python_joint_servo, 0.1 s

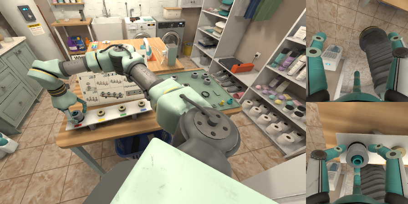R joints 93 31 -98 79 -119 102 -5, 583 -195 90, 0 0 -100, -93 -36 0, 58, tips 0 -37 147, 32 19 147, -32 19 146. L joints 110 25 -91 96 -111 118 -58, 483 88 261, 0 0 -100, 0 -100 0, 142, tips 0 82 147, 71 -41 147, -71 -41 147. Torso joints 380. Base. Head -59 45. Camera 69 -70 557, 36 -61 -71, -86 -51 0
right.servo_j([1.617, 0.539, -1.703, 1.379, -2.069, 1.773, -0.082])
right.gripper.move(0.058)
right.move_thumb(0.000, -0.037, 0.147)
right.move_index(0.032, 0.019, 0.147)
right.move_middle(-0.032, 0.019, 0.146)
left.servo_j([1.926, 0.430, -1.587, 1.667, -1.931, 2.054, -1.010])
left.gripper.move(0.142)
left.move_thumb(0.000, 0.082, 0.147)
left.move_index(0.071, -0.041, 0.147)
left.move_middle(-0.071, -0.041, 0.147)
torso.move(0.380)
base.move(0.000, 0.000, 0.000)
head.move(-1.034, 0.785)

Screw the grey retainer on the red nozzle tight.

right.servo_j([1.657, 0.536, -1.774, 1.381, -1.998, 1.712, -0.687])
right.move_middle(-0.031, 0.019, 0.146)
